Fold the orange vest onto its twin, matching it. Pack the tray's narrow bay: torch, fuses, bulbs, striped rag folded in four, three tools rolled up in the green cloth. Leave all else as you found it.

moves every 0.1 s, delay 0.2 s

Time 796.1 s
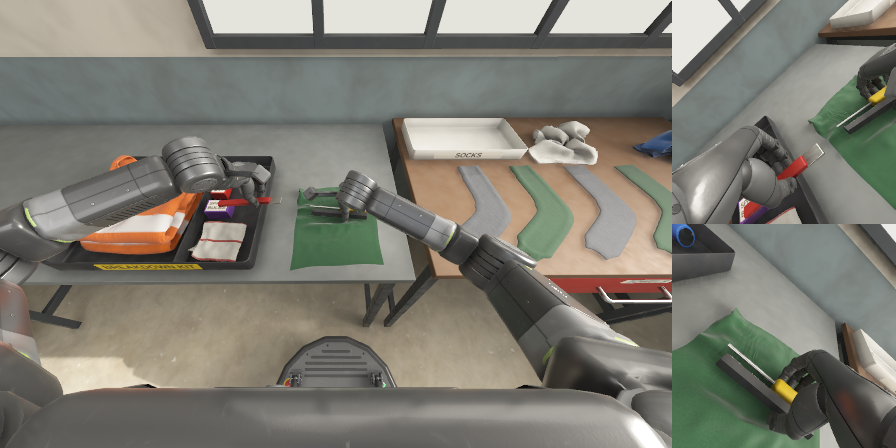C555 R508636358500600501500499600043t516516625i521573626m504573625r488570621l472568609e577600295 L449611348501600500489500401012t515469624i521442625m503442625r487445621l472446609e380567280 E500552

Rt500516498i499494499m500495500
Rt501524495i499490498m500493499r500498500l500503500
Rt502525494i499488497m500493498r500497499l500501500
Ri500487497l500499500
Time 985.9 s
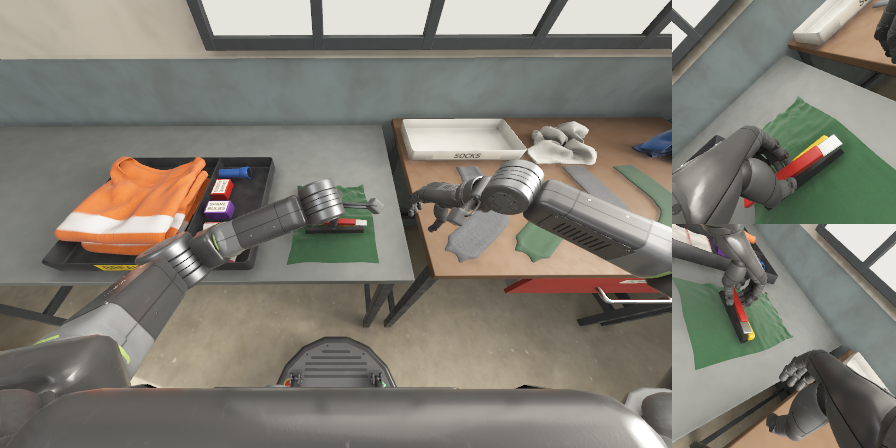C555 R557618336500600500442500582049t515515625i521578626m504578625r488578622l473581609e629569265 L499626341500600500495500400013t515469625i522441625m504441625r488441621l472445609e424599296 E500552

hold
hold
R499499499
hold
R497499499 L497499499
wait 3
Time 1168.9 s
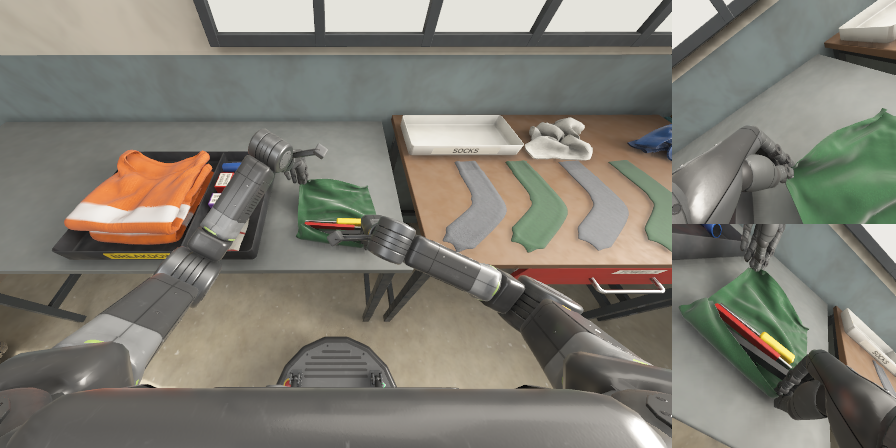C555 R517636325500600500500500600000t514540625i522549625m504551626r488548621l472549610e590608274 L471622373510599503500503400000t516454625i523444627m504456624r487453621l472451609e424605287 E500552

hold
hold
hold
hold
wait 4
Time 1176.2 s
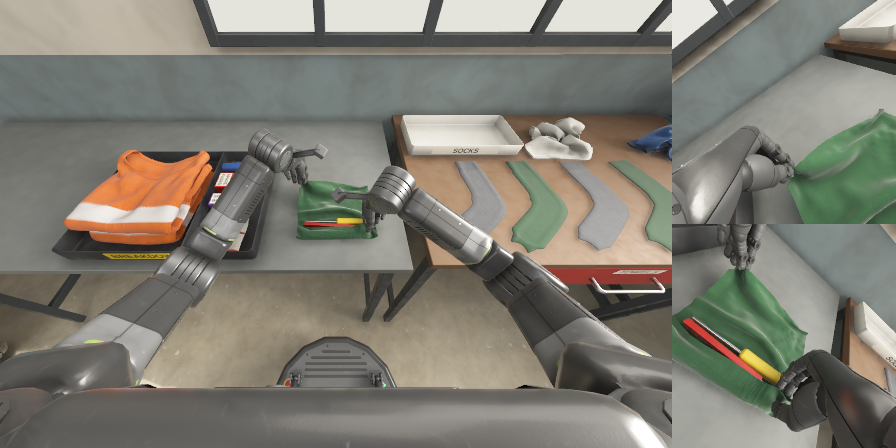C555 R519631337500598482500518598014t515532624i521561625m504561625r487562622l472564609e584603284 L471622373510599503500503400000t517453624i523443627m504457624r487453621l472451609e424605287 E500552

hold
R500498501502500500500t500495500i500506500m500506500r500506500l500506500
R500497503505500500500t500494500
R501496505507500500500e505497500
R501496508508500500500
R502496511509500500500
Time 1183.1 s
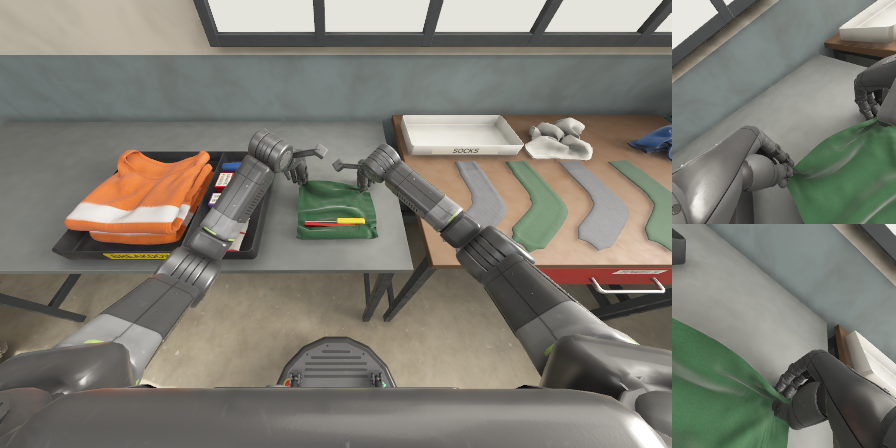C555 R518637381496600504499496600008t515534624i521558626m504557626r487556622l472560609e571597294 L471622373510599503500503400000t516452624i522443628m505464619r487453621l472451609e424605287 E500552

Rt500505500i500494499m500494499r500494500l500495500
Rt500505500i500493498m500494499l500495500
Rt500506500l500495500
Rt500506500
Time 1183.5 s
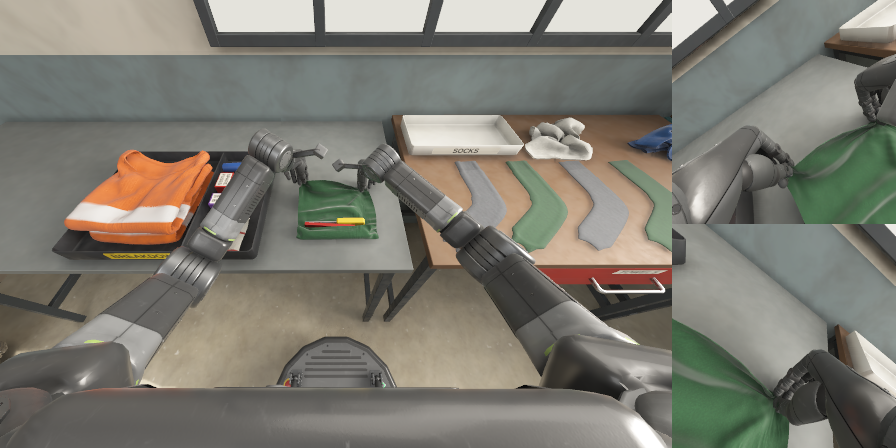C555 R518637381496600504499496600000t515538625i521550625m504549625r487548622l472552609e571597294 L471622373511599503500503400000t516451624i522443628m505464618r487453621l472451609e424605287 E500552

Rt500508499 Lt506457472
Rt501507499i500501500
R501502499t503522490i498491496m501494497
Rt505538479i497481491m502489494
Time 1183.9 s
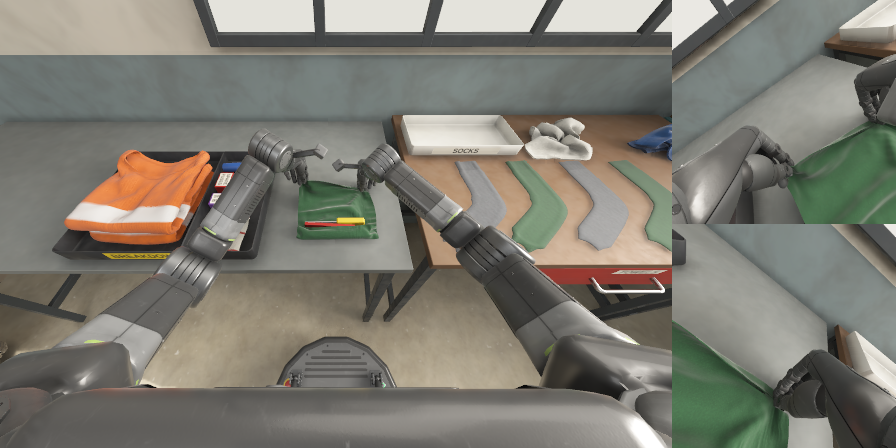C555 R518637381496600504499496600000t514541626i522550625m503548626r487547622l472549609e571597294 L471622373510599503500503400000t516451624i522442628m505464618r487453621l472451609e424605287 E500552

R501501499t507545470i497475487m502486492
Rt507542471i497473486 Lt508467476i496526486
Rt508537474i496474486
R500501499 Lt508468477
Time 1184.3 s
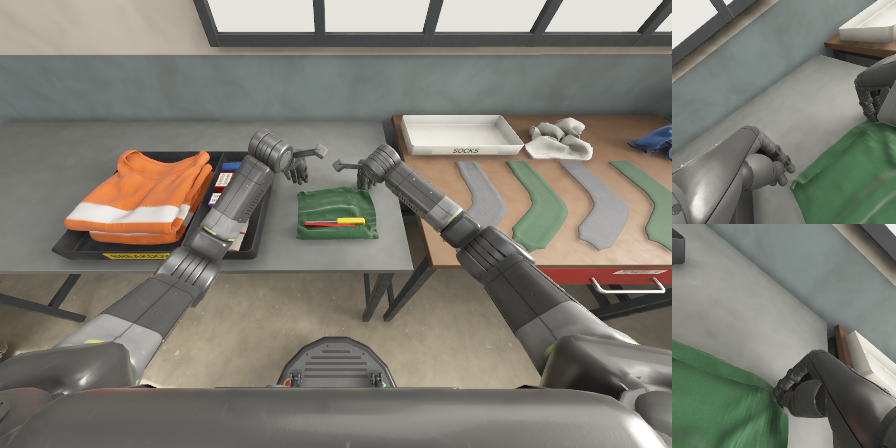C555 R518637381496600504499496600000t514550622i522551626m504545624r487547622l472549609e572597294 L471622373510599503500503400000t513442620i522451625m505461620r487453621l472451609e424605287 E500552

Lt502515504i499499500m499488505r500496500l500496500
hold
Lm499489505
Lt503495497i498509496m499494503
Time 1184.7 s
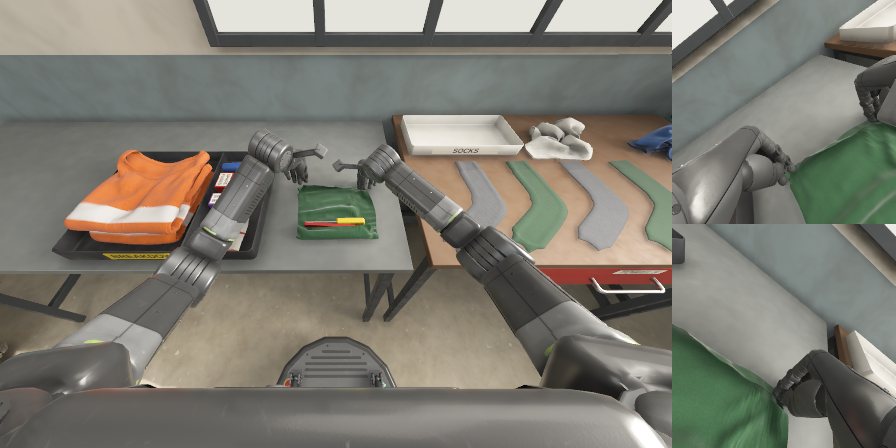C555 R518637381496600504499496600000t514550622i522550626m504545624r487547622l472549609e571597294 L471622373510599503500503400000t513445621i522450625m505460620r487451621l472449609e424605287 E500552

Lt502493496i499510497m499494504
Lt502498498i500507498m498493505
Lt500505500i500502499m498491505
Lt499513503i500498501m498489506
hold
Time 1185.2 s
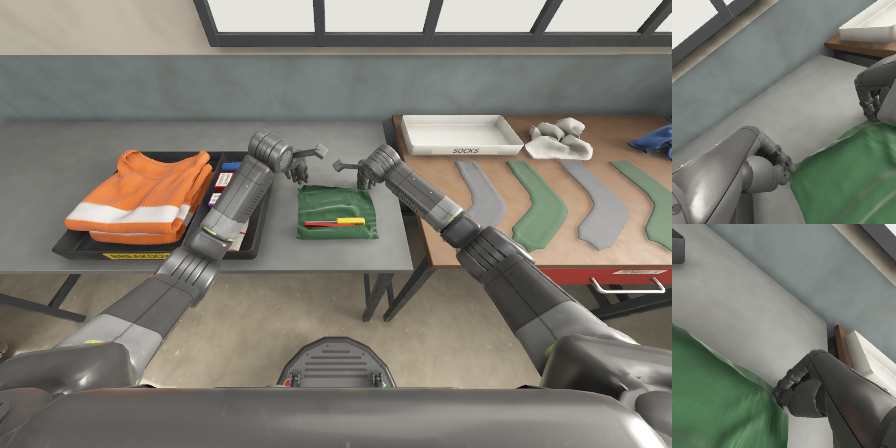C555 R518637381496600504499496600000t514550622i522550626m504545624r487547622l472549609e571597294 L471622373510599503500503400000t514444619i523451625m505460620r487449621l472447609e424605287 E500552

Lt499509503i500499500m497489506
Lt498508502i501500500
hold
Lt498508502
Lt497508502i501498501m496489507
hold
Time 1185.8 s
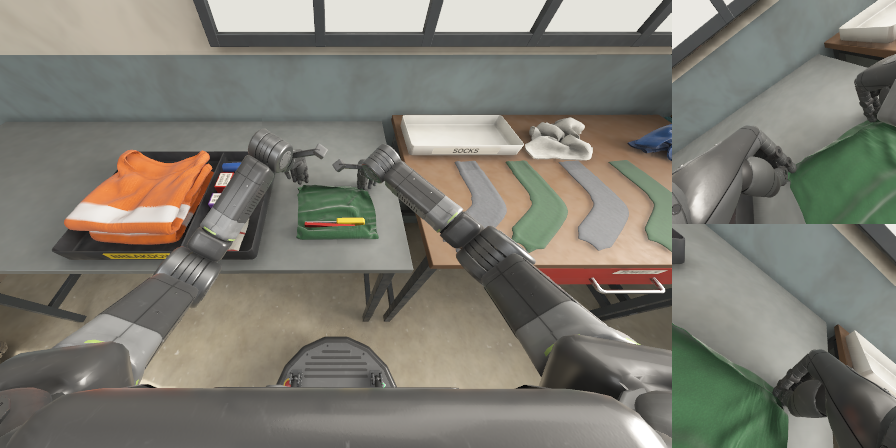C555 R518637381496600504499496600000t514551622i522550626m504545624r487547622l472549609e571597294 L471622373510599503500503400000t514447618i524451625m505461619r487449621l472447609e424605287 E500552

Lt496508502
Li501497501
Lt496508502i502497501
Lt495508502
hold
Lt495508502m495489507
hold
hold
hold
hold
hold
Lt495508502
hold
Li501497501
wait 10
Lm494489507
hold
hold
hold
hold
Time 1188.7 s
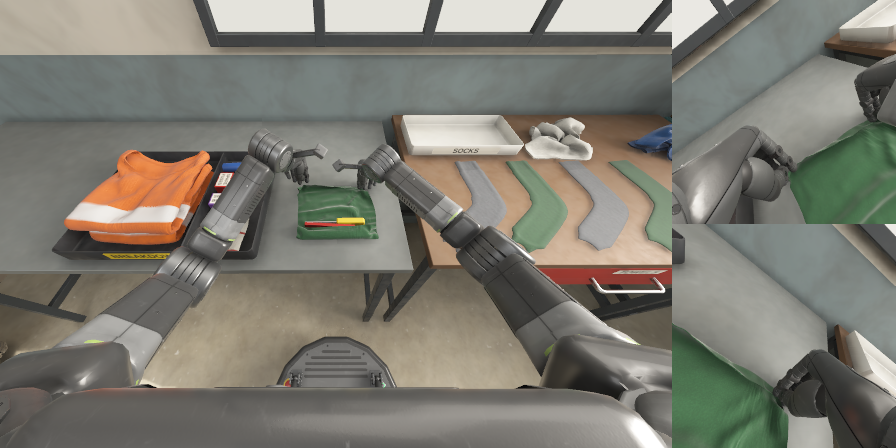C555 R518637381496600504499496600000t514551622i522550626m504545624r487547622l472549609e571597294 L471622373510599503500503400000t515448617i526451626m505461620r487449621l472447609e424605287 E500552

hold
hold
Lt496505502
Lm498498501
R500499499 Li499501500
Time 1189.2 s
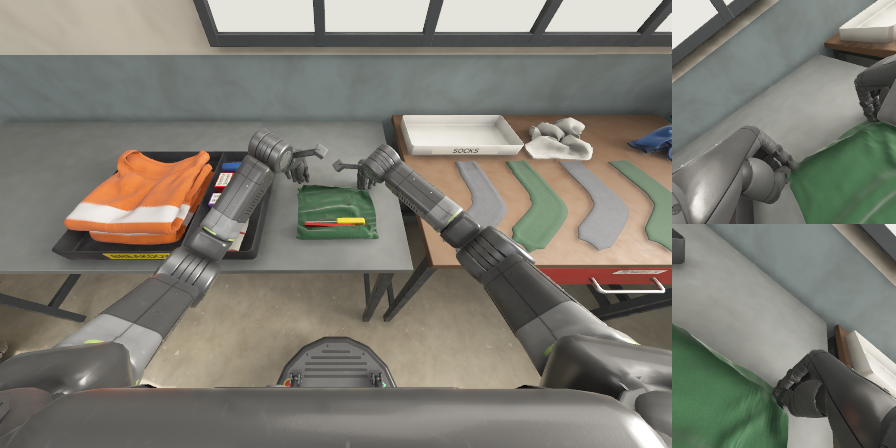C555 R518637381496600504499496600000t514551622i522550626m504545624r487547622l472549609e571597294 L471622373510599503500503400000t513451618i526448626m502452626r487449621l472447609e424605287 E500552

R500499498 Li498502500
R500498498 Lm498499500
R500497497 Lt496504502
R500494497
R500492497 Li499500500
R501491498
R501491497499500499500
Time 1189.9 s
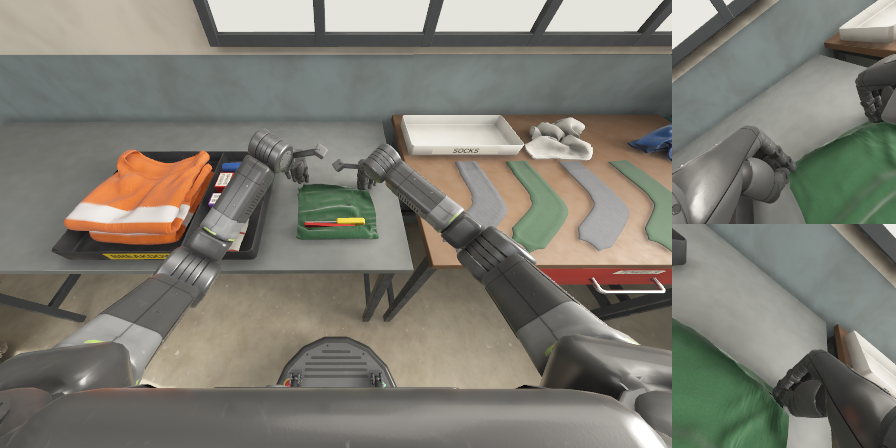C555 R518636380496600504499496600000t514551622i522550626m504545624r487547622l472549609e572597294 L471622373511599503500503400000t513451618i525450626m502452625r487449621l472447609e424605287 E500552

R500492497 Lm499499500
R500492498500500500500
R500494498
R501495498 Lm499500500
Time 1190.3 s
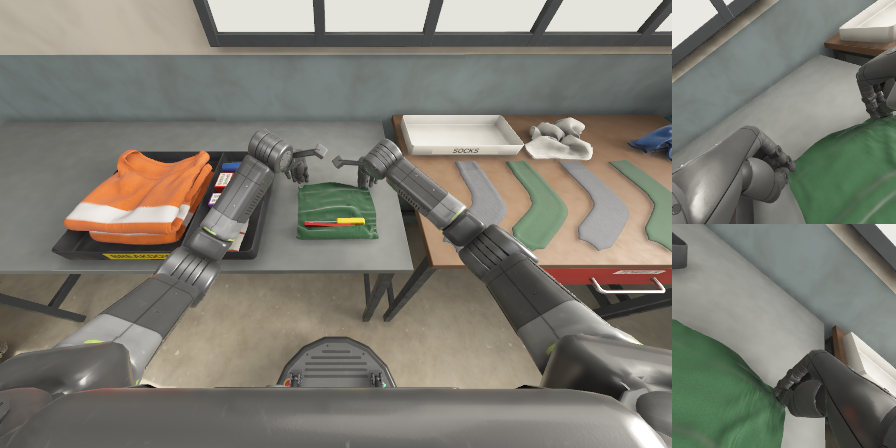C555 R518633379497600503499497600000t514551621i522550626m504545624r487547622l472549609e572596294 L471622373510599503500503400000t513451618i524449626m502452625r487449621l472447609e424605287 E500552

R500497498
hold
hold
Rt501492503i499500500m500506501r500504500l500504500
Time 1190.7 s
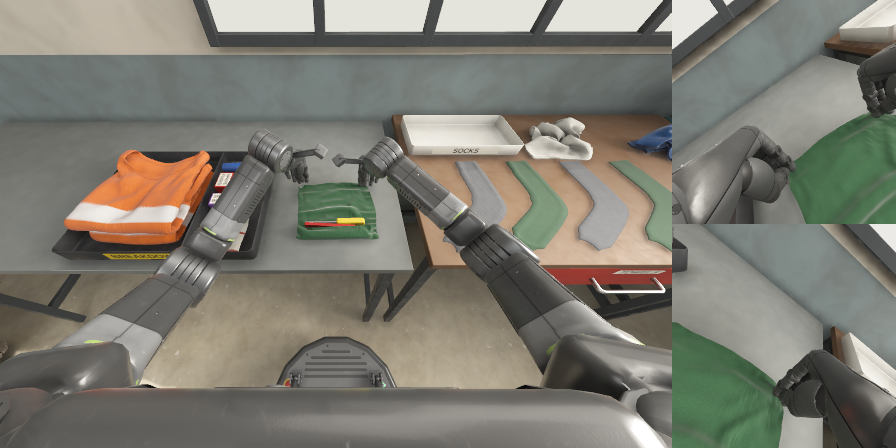C555 R518631379497600503500497600000t514551621i522550626m504545624r487547622l472549609e573596294 L471622373510599503500503400000t513452618i524449626m502452625r487449621l472447609e424605287 E500552

Rt500491502i500501500
Rm499505501
Rt500503497i499493498m499502501
Rt500506497i499492498
Rt500502498i500495498m499503501r500501500l500501500 Lt496505501i501500500r500499500l500499501
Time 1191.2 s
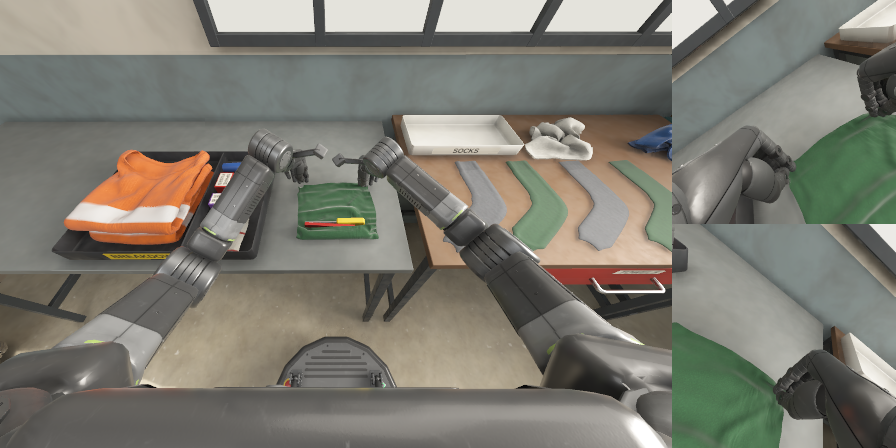C555 R518631379497600503500497600000t515547622i523554626m504546624r487551622l472553609e573596294 L471622373510599503500503400000t513452618i524449626m502452625r487449621l472447609e424605287 E500552

R500497499500499500500t499493500i501502500m498509502r500507500l499506501 L500500500500501500500t496512502i501495501m499494500r500494501l499494501
R500496499500498500500t499481502i500512501m499519504r500512500l500514500 L500501501500502501500t495521503i501487503m499485502r500487501l499490501
R500495499500497501500t499476502i500517501m498520503r500515500l500512500 L500502502501503501500t495524502i500482502m499485500r499486500l500488500
R500495499501496501500i500515500m500513500r501510499 L501504503501503501500t500515502m499489500r500491499
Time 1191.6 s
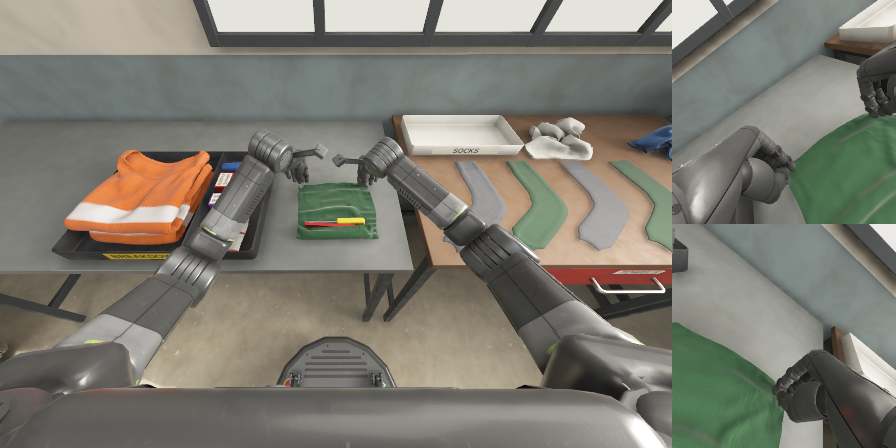C555 R518631379497600503499497600000t515547621i524553626m503548624r487553622l472555609e573596295 L471622373511599503500503400000t513453618i525449626m502451625r487447622l472445610e424605287 E500552

R500494499501496501500t500492501i499507500m501506499r500506500l501506500 L501505503501504502500t502506501i499491499m499494499r501494500l501492499
R500495498501495501500i498502499m502502499 L502506503501505502500t503501502i499494499r501497500
R500496499500495501500t501500501r500501500 L501506503501505502500i498497498
R500497499500495501500t501501500i499499499 L501507503501504501500t502499501i499499498
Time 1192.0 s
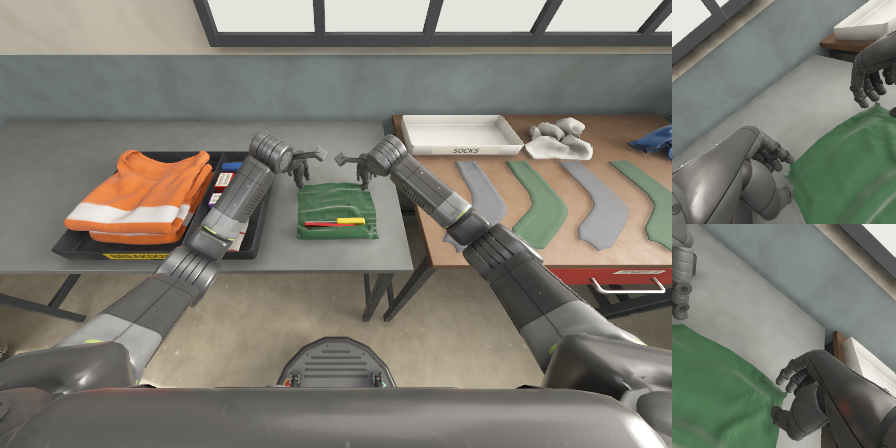C555 R518629379495600504493496600031t514524623i523570627m502569626r487568622l472569610e575595294 L471624374508600504494504400027t510476622i524433629m501435625r487432622l472431609e423605287 E500552

R499497499501496500500 L501507503501504501500t502499501i499500499m500499500
R499499498501496500500t501501501i499499500 L500508502501504502500i499500499
R499500498501496500500 L501508502501504502500t502500501
R499501498500497500500 L501508501501503501500
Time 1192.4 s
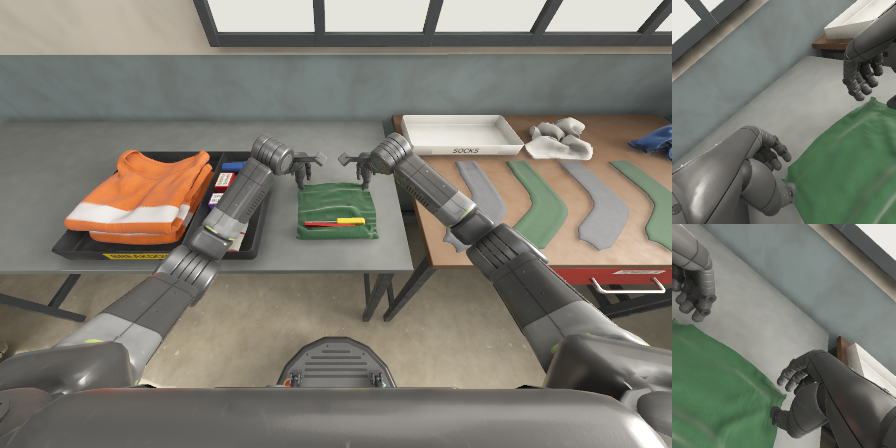C555 R518629379494600504488495599029t515524624i522569626m504569625r487568621l473571610e576595294 L471627376507600504489505401028t512476623i522431626m501434625r487431622l472429609e423605287 E500552

R499503499500497500500t500501500 L501507501501503501500t501500500
R498506499500497499500 L501507500500503501500
R498507498501497499500 L501507500500503501500
R498507498501498499500 L501506500501502501500
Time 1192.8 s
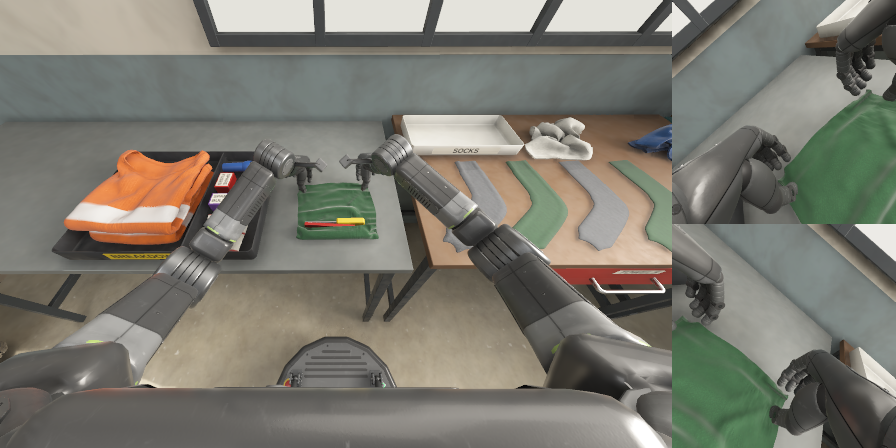C555 R517629378494600504483495598029t515525625i521568626m504569625r487568621l473571610e576595294 L472631377505600505484506401028t514475624i521431626m501434625r487431622l472429609e423605287 E500552

R499507498501499499500 L500506500
R499507499501499499500 L500504500501501501500t501500501
R498506499500499499500 L500504499
R499505499500499499500 L501503499
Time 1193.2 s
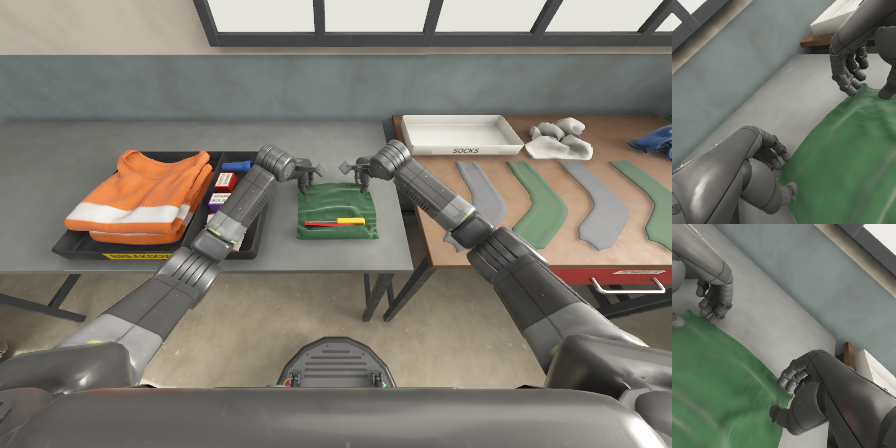C555 R517633378496600505480494598028t515525625i521568626m504569625r487568621l473571610e576596293 L472634377504600506481506402028t514475624i521431626m501434625r487431622l472429609e423606287 E500552

R499503499 L500502499500501500500t500499500
R500502499 Li500501500
Lm500499500
L500499499m501499500
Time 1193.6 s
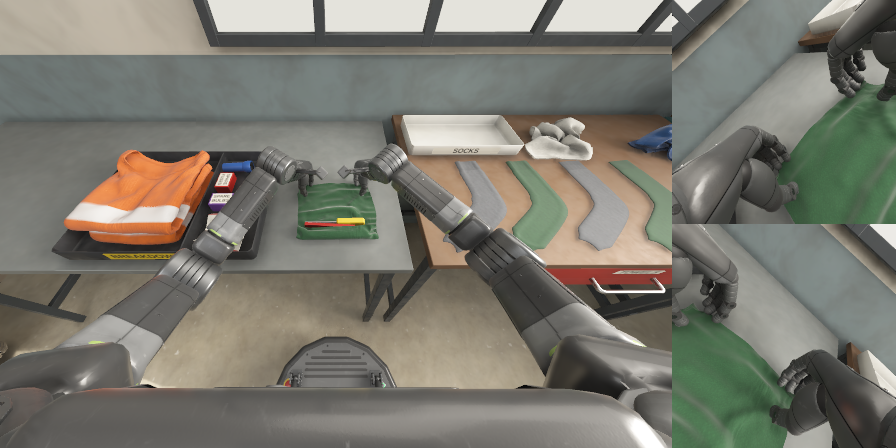C555 R516635378497600505479494598028t515525625i521568626m504569625r487568621l473571610e575597293 L472636377503600506480506402028t515475625i521431626m501434625r487431622l472429609e424606286 E500552

hold
Lm501499500
R500499499
R500500499 L500500499m502498501
R500502499 L500502500
R500503499 L501503500m501499500
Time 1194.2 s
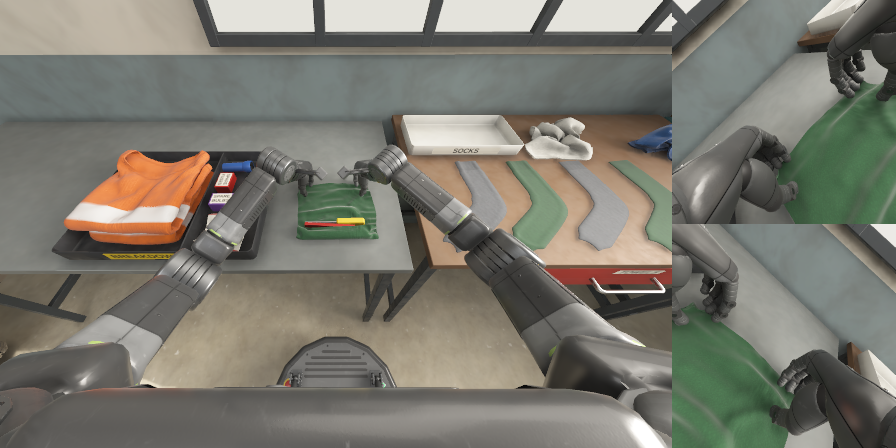C555 R516636378497600505479494598028t515525625i521568626m504569625r487568621l473571610e575597293 L472636377503600506480506402027t515475624i521432626m502433625r487431622l472429609e423606286 E500552

R500503499 L501503499
R500504499 L500503499
L500504499
hold
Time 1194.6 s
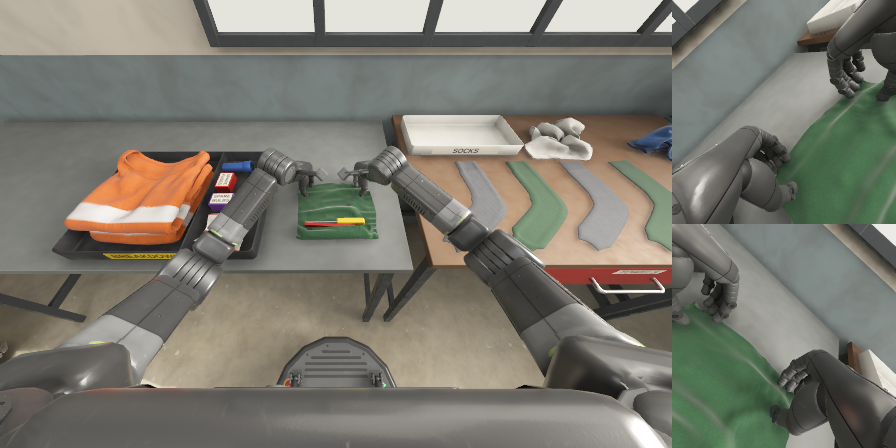C555 R516637378497600505479494598028t515526624i521568626m504569625r487568621l473571610e575597293 L472637378503600506480506402027t514474624i521432626m504432625r487431622l472429609e424606286 E500552

Rt500499500 Lt501501500
hold
Lt502501500
hold
Lt502501501
hold
Lt502501501
hold
Rt501504501i500496500m500495500r500496500l500496500 Lt501496500i500504499m500504500r500505500l500505500
Rt501513497i500491498m501496499r500493500l500493500 Lt502487497i499509498m500503499r500507500l500507500
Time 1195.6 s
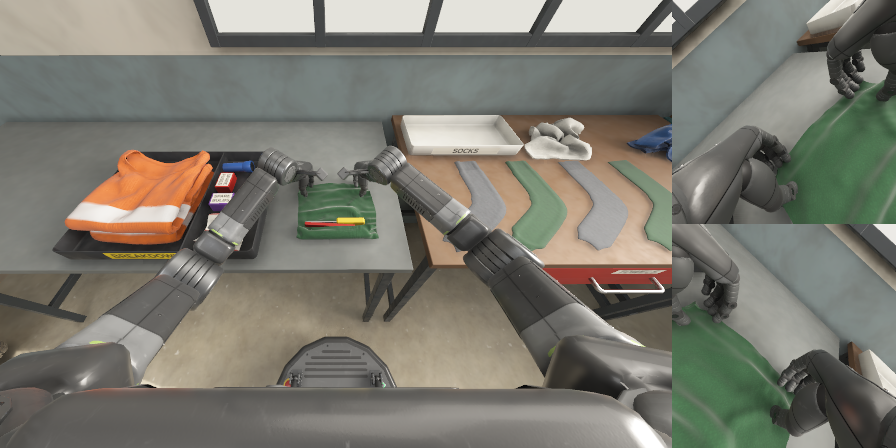C555 R516637379497600505479494598028t515525624i521568626m504569625r487568621l473571610e575597293 L472637378503600506479506402028t514474624i521432626m504431625r487431622l472429609e424606287 E500552

R500504498501500500500t503531489i499482494m501491497r500493500l500493500 L500504498t504470489i499517494m501508497r500506500
R500503498t505538482i499478492m501489496r500494500l500494500 L499503498501500500500t505460480i499522491m501511496r500504500l501504500
R500501497502500500500t503522490i499488496m500492498 L499500497t503474487i499514494m500508497r500503500l501503500
R501501496t502512495i500490497m500497500r500497500l500497500 L499500496t502489496i499510497m500504500r500503500l500503500
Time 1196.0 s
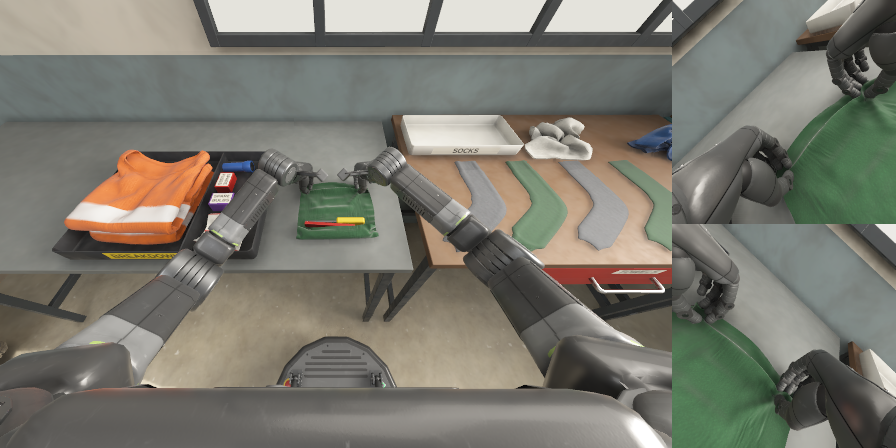C555 R516637378497600505479494598000t516544620i520557623m504561623r487561622l472563610e575598293 L472638378503600505479506402000t516455619i521444622m504438623r487438622l472436609e424607287 E500552

R501502496502500500500t501505499i500492498m500499501r500497500l500497500 L500501496501499500500t502498500i500508498m500500501r500504500l500503500
R500502496t501500501i500494499m500500501r500496500l500496500 L500502497501499500500t502503502i500506499m500500501r500504500l500504500
R500503496t500497502i500496500 L500503497501500500500t501506503i500505499m500499501r500504500l500504500
R500504497t500496502r500497500l500497500 L500504497t501508504i500503500
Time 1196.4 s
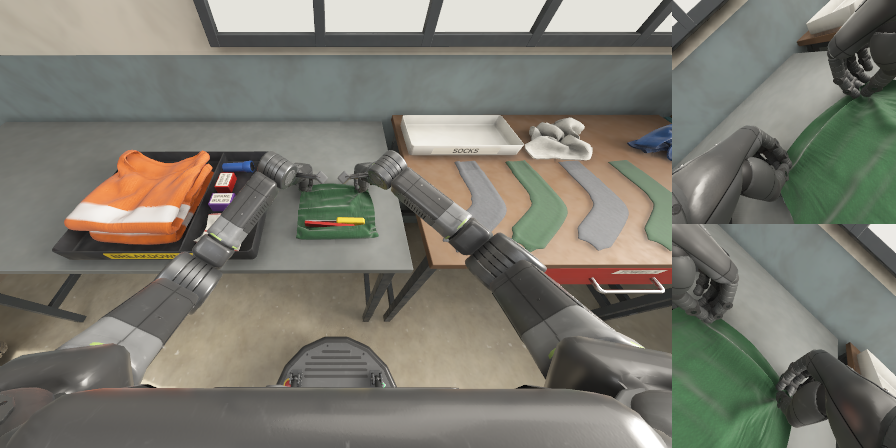C555 R516637377496600508479491597000t516545620i521558625m504557624r487556622l472558610e576599291 L472638377503600508480508402000t515450618i521444624m504442623r487443622l472440609e423608285 E500552

Rt500496502i500497500m500500501 Lt501508504i500501501m500498502
R500505497500500499500t500496502i500499500r500498500 Lt501507503r500501500l500501500
Rt500496502l500499500 Lt500505502m500499501r500501500l500501500
Rr500498500l500498500 Lr500502500l500502500
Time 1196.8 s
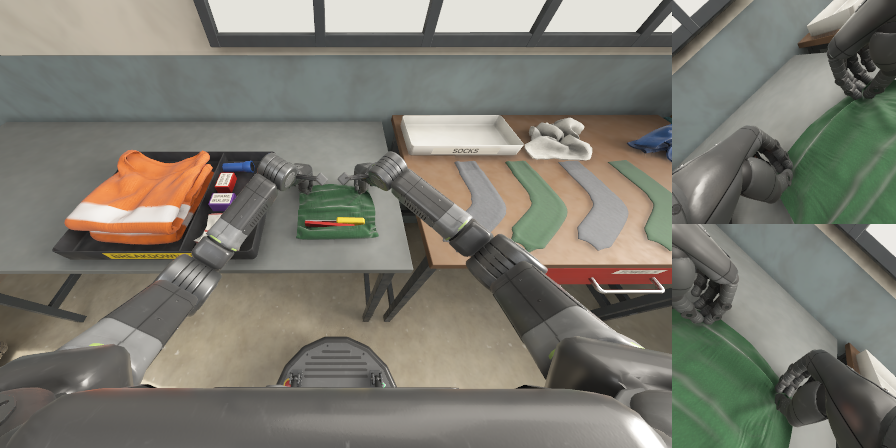C555 R516637377496600509479490597000t515542622i521556625m504557625r487553622l472555610e576599291 L472638377504600509480509403000t515458622i521445624m504441624r487445622l472443609e423608285 E500552

R500505498t500495502 Lt500505502
R500505498499500500500
Rt500494502 Li500499501
Lt500506502
Lm500500501
Lr500501500
Ll500501500
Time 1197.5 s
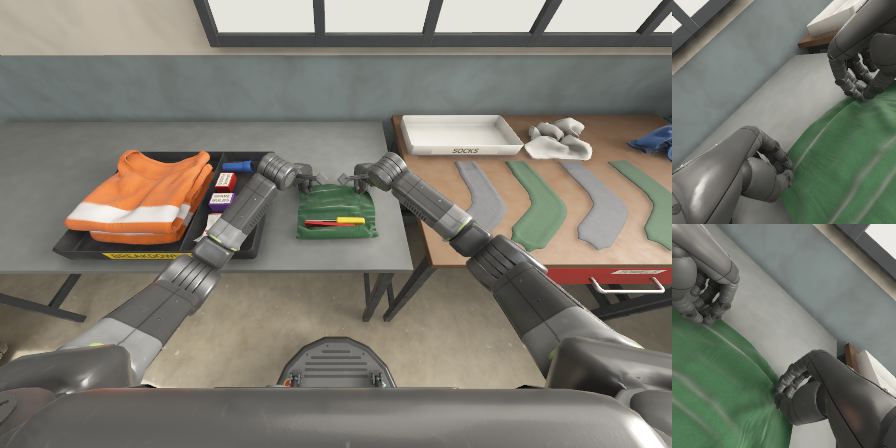C555 R516637377496599509479490597000t515543622i521557625m504557625r487552622l472554610e576599291 L472637377504600509480509403000t515459622i521446625m504442625r487448622l472446609e423608285 E500552

Rt500496501 Lt500505502
R500504498t501508497i499492497m500496499
R500503498t503523489i499483493m500492497
Rt506535477i498476488m500489494 Lr500501500
R500502498t506535477i498476488m500490495 Lt500505501i501500500
Rr500499500l501499500
Rt506533478i497475488
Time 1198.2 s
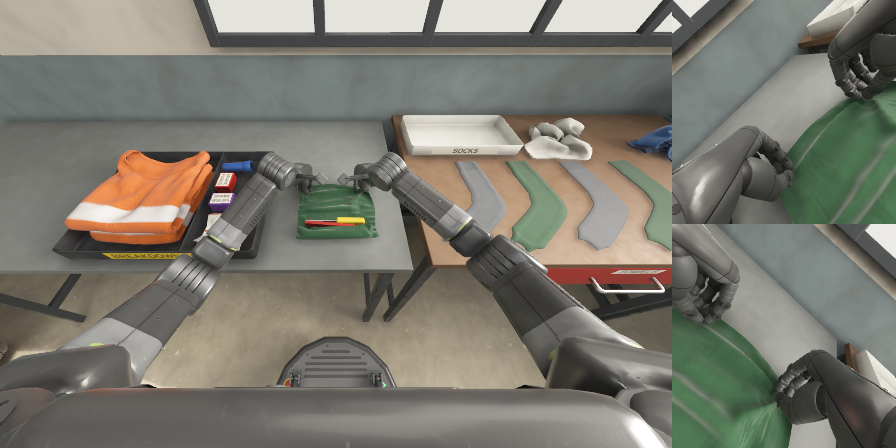C555 R516637377496600509479490597000t515546621i522555625m504554623r487552622l472554610e576599291 L472637377504600509480509403000t515458623i521445625m504442625r487448622l472446609e423608285 E500552

Rm502490496r500499500l500499500 Li500499500
R501501499r500499500l500499500
Rm502489495r500499500
Rt506533479i497475488r500499500l500499500
hold
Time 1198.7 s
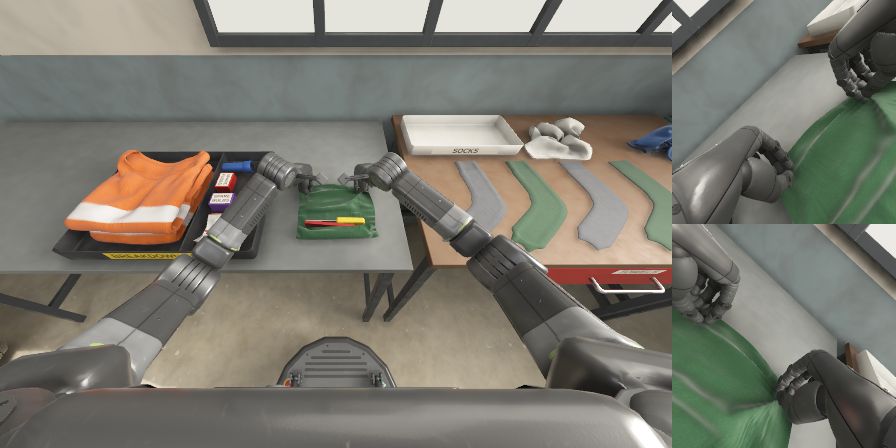C555 R516637377496600509479490597000t515547621i522555625m505554624r487550622l472552610e577599291 L472637377503600509480509403000t515459622i521446625m504442625r487449622l472446609e423608285 E500552

Rt506533478i497475487r500499500
Rt506533478i497474486m500488494l500499500
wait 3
R500501499 L499504498r500499500
R501499499499500500500 L499502498t500508502i500495501m500497501r500494500l500495501
R501496499 L499500498498500499500t500512502i500491501m500493501r500492499l500490501
R501494498498500500500 L499497498498500498500t499513502i500489500m500492500r500488500l500487500
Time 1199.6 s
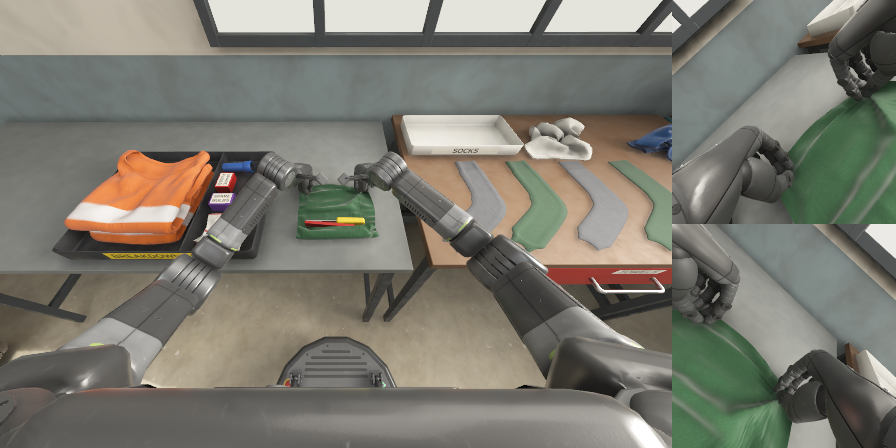C555 R516637377496600509479491597000t515548621i522555626m505555624r487549622l472551610e577599291 L472637377503600509480509403000t515459622i521445625m504442625r487448622l472446609e423608285 E500552

R500490498 L498494498498500498500t500513502i500491500m500492500r500490500
R501488498498500501500i497474487 L498492498498500498500t500511501i500496500l500495499
R501487498498500501500 L498490499m500499500r500497500
R501488497498500501500 L498489500499500498500t499500500
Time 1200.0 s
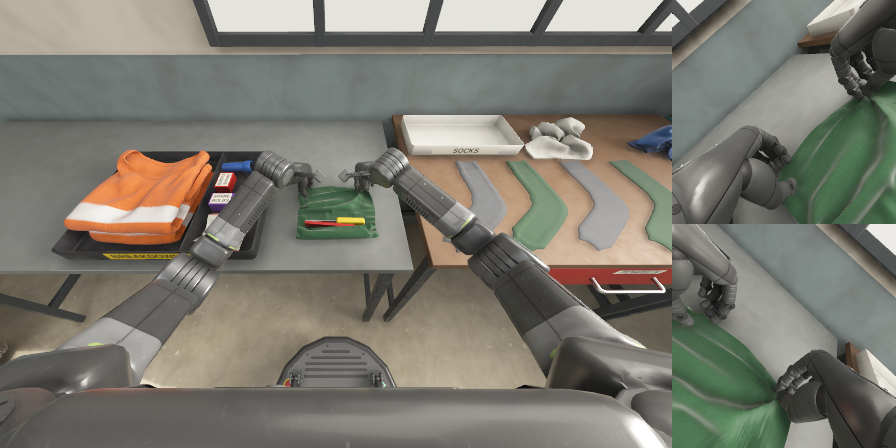C555 R516634376496600506479493597000t515548621i522555626m505555624r487549622l472550610e577598291 L472636375506600505480507402025t515473624i521434625m504433625r487434621l472432609e422607285 E500552

R501488497498500501500m500487494 L498490500499500498500t500498500
R502489496498500502500 L498491500499500498500t500497500
R501489496498500503500 L498491500499500498500
R501489496t507533478r500499500 L498491501499500498500
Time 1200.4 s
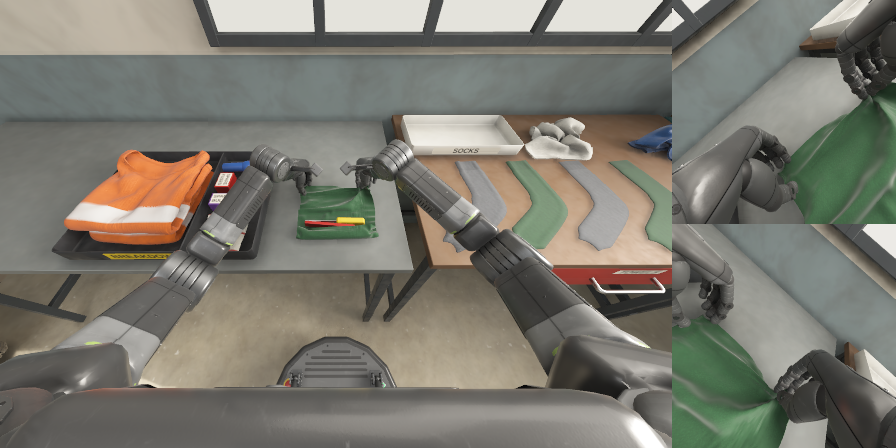C555 R517630375494600503479496598000t514548621i522555626m503554625r487549622l472550610e578596292 L471632376508600504480506402025t515474624i521434625m504433625r487433622l472432609e422606286 E500552

R501490497499500502500i497473486 L499492501
R501491497499500502500 L499494500499500499500
R500494497499500502500 L499495500
R500495497l500499500 L499496500
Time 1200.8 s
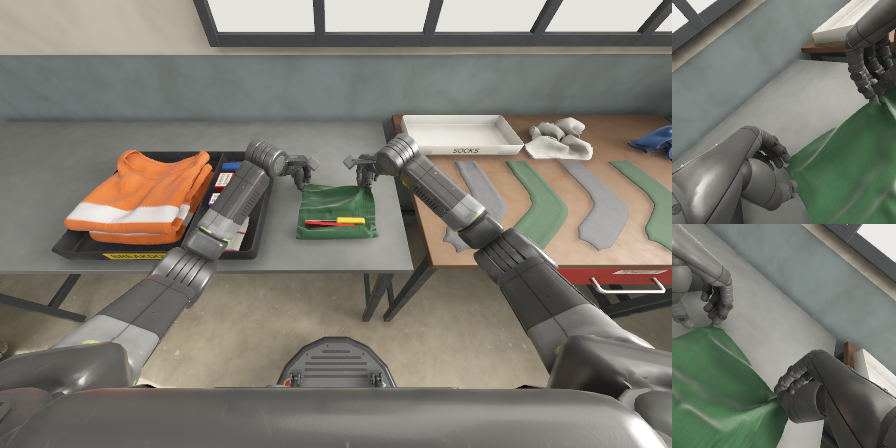C555 R517626374491600501479497598000t514548621i522554626m503554625r487548622l472550610e579596292 L471630376510599503480505402024t515473624i521434625m504433625r487433622l472432609e421605287 E500552

R500497498
hold
hold
R500499499500500501500 L501499499t500503500i500497500m500497500r500497500l501496500
L503499499
